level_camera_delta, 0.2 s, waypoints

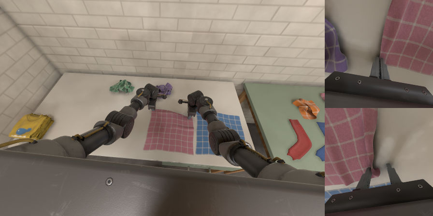R 199 784 444, 0 100 0, 10 0 100, 43. L -68 778 493, 0 100 -1, -9 0 -100, 2. Base. Head 6 57. Camera 1598, 0 84 54, 100 0 0

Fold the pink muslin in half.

R501502504500500500503 L500500501500500500503 B500500500 E500500
